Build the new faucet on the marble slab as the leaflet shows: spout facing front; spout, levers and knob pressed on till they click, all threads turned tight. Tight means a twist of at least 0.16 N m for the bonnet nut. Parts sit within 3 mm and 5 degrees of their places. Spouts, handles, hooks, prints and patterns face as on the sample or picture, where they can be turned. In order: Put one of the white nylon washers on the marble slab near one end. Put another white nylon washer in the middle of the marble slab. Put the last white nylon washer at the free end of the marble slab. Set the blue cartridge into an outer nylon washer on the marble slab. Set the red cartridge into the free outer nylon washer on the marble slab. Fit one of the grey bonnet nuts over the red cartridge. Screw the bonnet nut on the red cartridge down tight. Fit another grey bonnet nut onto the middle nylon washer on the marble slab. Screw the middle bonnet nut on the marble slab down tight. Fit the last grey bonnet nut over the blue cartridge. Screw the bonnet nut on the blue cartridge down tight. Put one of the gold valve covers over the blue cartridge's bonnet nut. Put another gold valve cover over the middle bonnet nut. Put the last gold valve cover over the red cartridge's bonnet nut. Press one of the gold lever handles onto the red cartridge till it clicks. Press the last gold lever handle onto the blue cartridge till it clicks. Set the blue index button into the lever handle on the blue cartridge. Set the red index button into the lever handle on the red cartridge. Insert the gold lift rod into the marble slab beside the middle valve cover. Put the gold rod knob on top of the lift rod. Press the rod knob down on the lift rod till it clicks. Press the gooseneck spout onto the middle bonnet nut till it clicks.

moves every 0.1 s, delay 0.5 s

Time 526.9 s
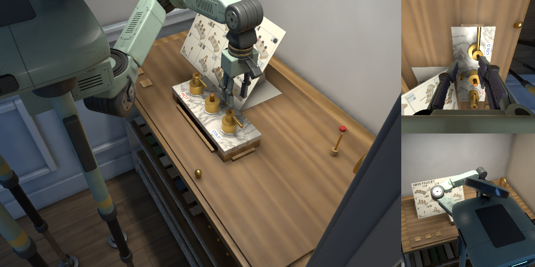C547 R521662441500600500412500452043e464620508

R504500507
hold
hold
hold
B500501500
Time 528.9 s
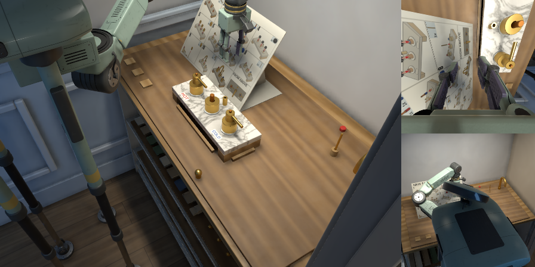C547 R519659489500600500413500452043e448624536

hold
hold
hold
hold
hold
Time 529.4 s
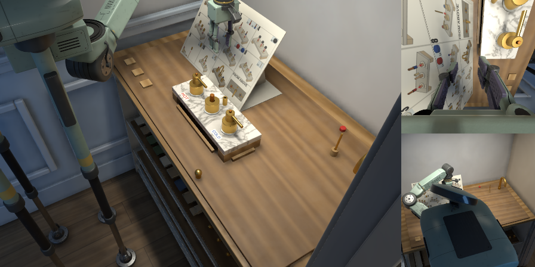C547 R511659502500600500413500452043e440624549

R503499496500498500500
R507498489500495500497
R514495479500491500500
R521493470500488500500
R528491462500484500500
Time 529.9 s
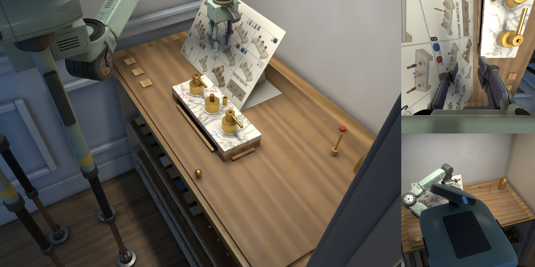C547 R511659502500600500413500452043e440624550

R532491458499481500500
R534491456499479500500
R537491456499478500500
R541492460499476500500
R545494466499473500500
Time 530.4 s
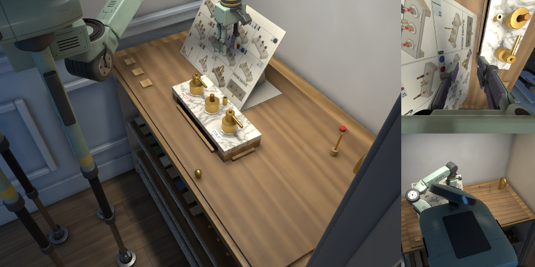C547 R518657492499600500420500440040e447620546

R547497476499472500500
R547500485499472500500
R547502496500471500500
R544504505500471500500
R540505514500470501500
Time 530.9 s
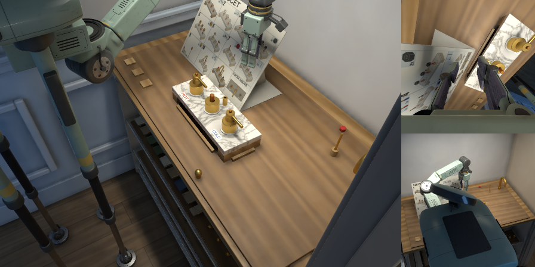C547 R537653471498600498450498414040e466613527

R536506520500470501500
R529506526500471501500
R524506530501471500500
R515506535501471501500
R508506538501471501500
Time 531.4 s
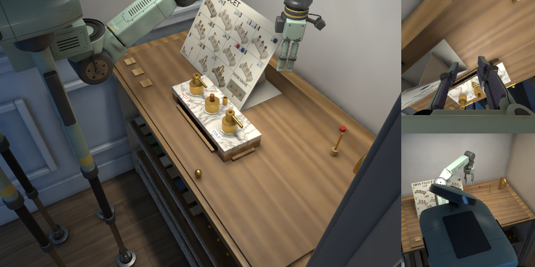C547 R557653466497600497492497400040e481614508

R500506544501471501500
R494507547501472501500
R486508551500473502500
R480509552500475502500
R477510552499478502500
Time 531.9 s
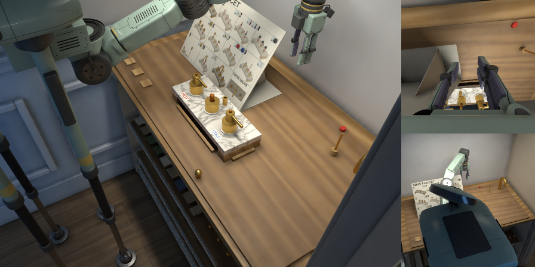C547 R571656480497600495548497412040e488619498

R475512551499481502500
R474514549499484502500
R473515549499486503500
R473515549498487503500
R473517548498490503500
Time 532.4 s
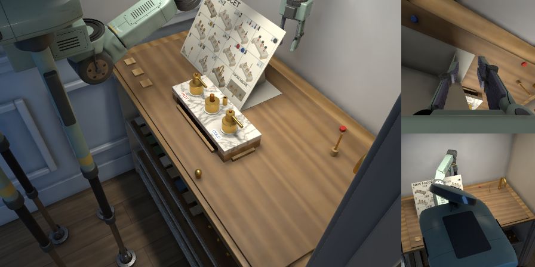C547 R566660505496600494583500444040e482619512

R474521546498495502500
R476525543498500501500
R481529537498508500500
R486529526498515499500
R492523513499517498500
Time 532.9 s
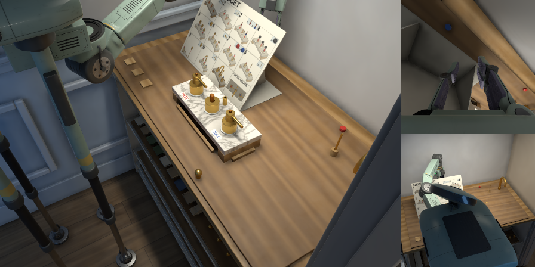C547 R553667531495599490595502468040e469620530

R497516506500513498500
R500507501500507499500
R500503500500503500500
hold
hold
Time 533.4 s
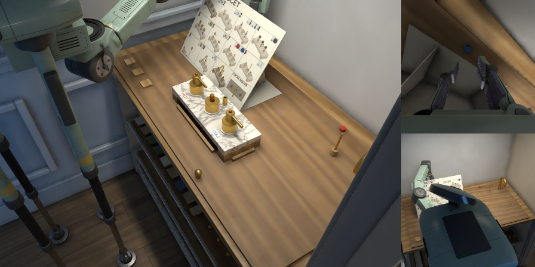C547 R543680549493599487591501458040e459627541

hold
Re500493497
Re501484493
Re502478490
Re502478489
Re503479488
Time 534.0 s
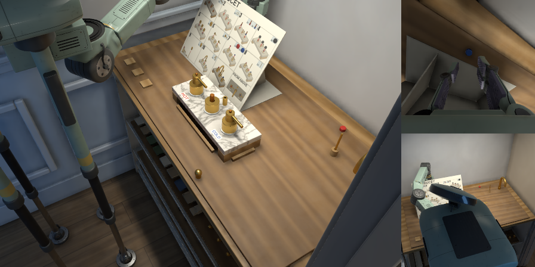C547 R543683550493599488586500449040e458629542

Re504480487
Re505481485
Re506482484
Re506484484
hold
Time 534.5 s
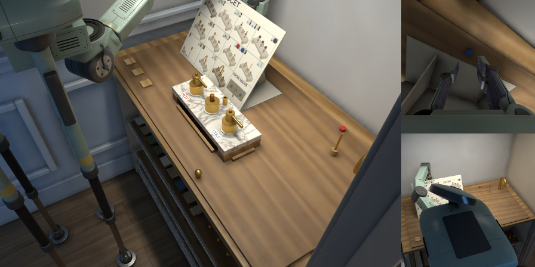C547 R543683550493599488586500449040e459622539

hold
hold
R501507501
R502514502e502510506
R501526500e499517513
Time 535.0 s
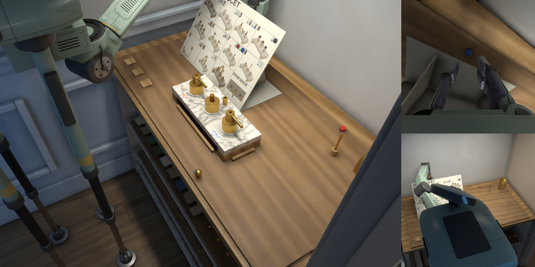C547 R543683550493599488586500449040e461612531

R500533498e496522517
R499530497e495521516
R499521498e496516512
R499510499e497508506
Re499503502
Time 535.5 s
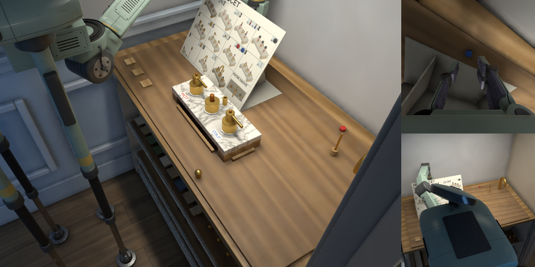C547 R543686550493599488586500449040e462613532

hold
hold
Re502497498
Re504490492
Re507485487
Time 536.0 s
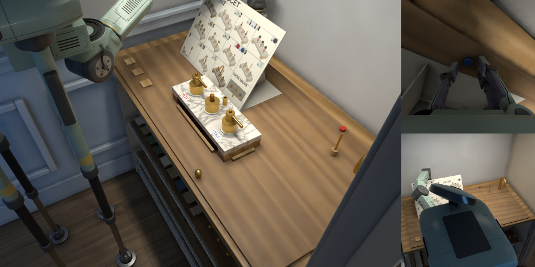C547 R543698549493599488586500449040e460622538

Re508484485
Re509484484
Re509486484
Re509488484
hold
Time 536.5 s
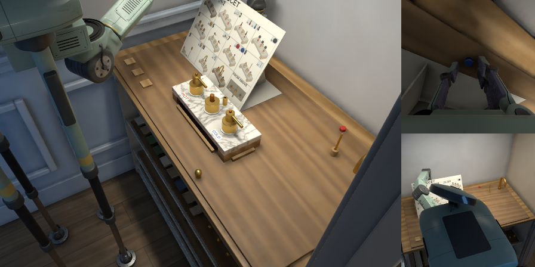C547 R543698549493599488586500449040e461620537

hold
hold
R500503499
R500505499500499500460
hold
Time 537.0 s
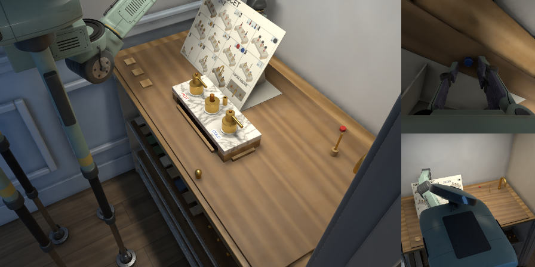C547 R543698549493599488586500449040e465613529

R500502500
hold
hold
hold
hold
hold
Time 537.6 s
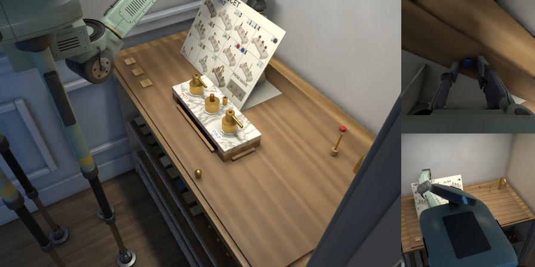C547 R543699549493599488586500450034e465613528

hold
hold
hold
hold
R500494500
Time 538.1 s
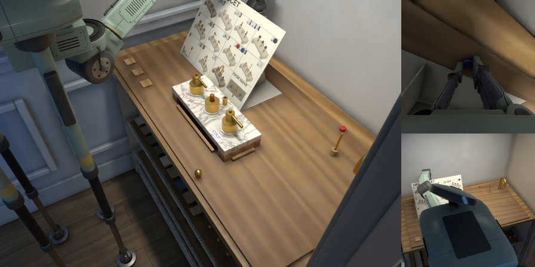C547 R543699549493599488587500450019e465613528

R500487500e495498503
R500476500e492498506
R500470500e491499507
R500469500500494501500e493498505
R501474497501486502500e497498502
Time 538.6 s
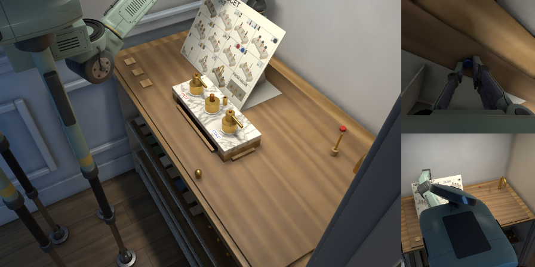C547 R543699549493599488586500450018e465613528

R505477491501482503500e500500500
R510477483501481503500e504502498
R517482470501484502500e510506497
R524488459501488502500e515511494
R529494451501493501500e522517492
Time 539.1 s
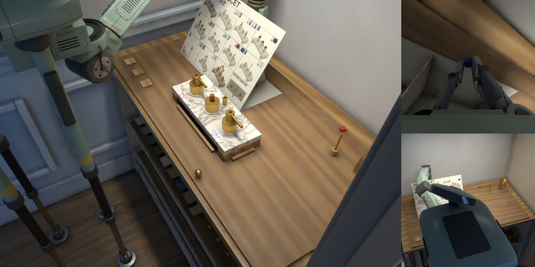C547 R543688549493599488588500452018e462612531

R531497451e526521489
R532499449e529521483
R533499449
R532499449500501500500
R531497449500502499500
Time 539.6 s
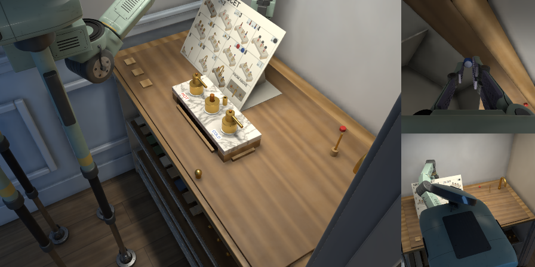C547 R549678537493599488598504479018e465614529

R528497448500504499500
R525495447499504499500
R518494445499505499500
R510492444500506499500
R498488443500507499500
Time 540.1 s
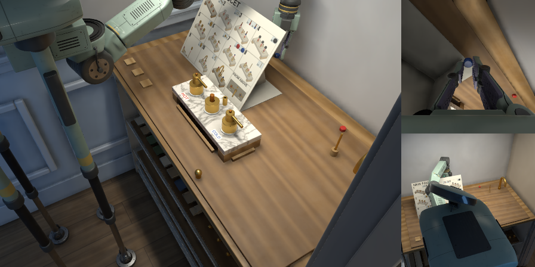C547 R565677511493599488598505481018e480623518

R486486445499508499500
R474485450499508499500
R465486456499507499500e483479521
R458486460499506499500e483488527
R455486464498506500500e487500528
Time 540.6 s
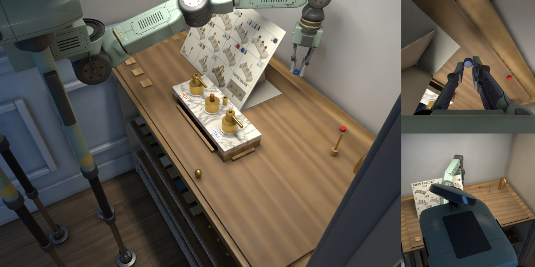C547 R576674483493599488596504473018e491626498

R452486467498505500500e490506526
R450486469499504500500e492508523
R449487471500504500500e493506518
R449487472499504501500
R449489473499504501500e493499510
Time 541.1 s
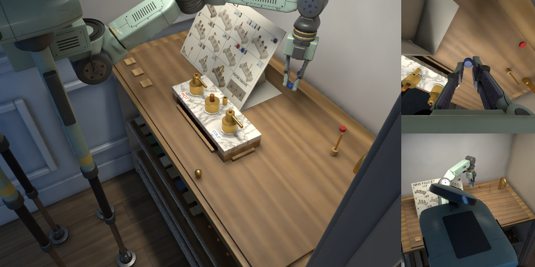C547 R562667459494599489592502461018e485616503

R448491473499503501500e497504508
R454499477500503501500e499505506
R462506481500503501500e499503504
R476512489
R490512495499501501500
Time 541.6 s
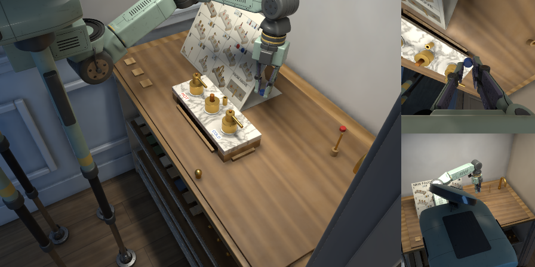C547 R537660443494599488589500454018e480618514

R497509499
hold
R500501500
hold
hold
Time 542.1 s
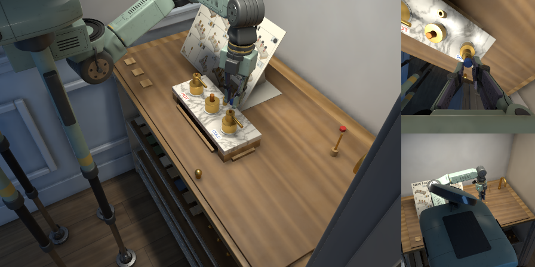C547 R516660432494599489586500450018e478619517

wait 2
R500505500
R501511500
R501514500
R500513501
R500508501
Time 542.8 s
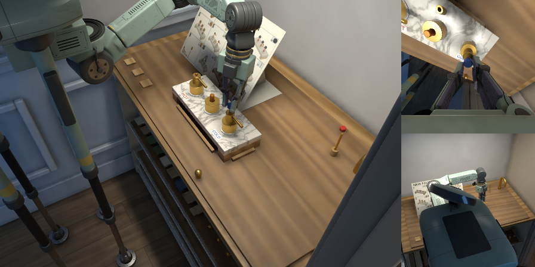C547 R515663432493599488586500449018e478620518

hold
hold
R500507500
R500509500
hold
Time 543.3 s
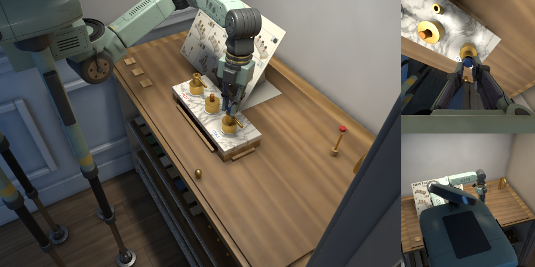C547 R515667432493599488586500449018e479622518

hold
R501505500
R500502500500500500516
R500501500
hold
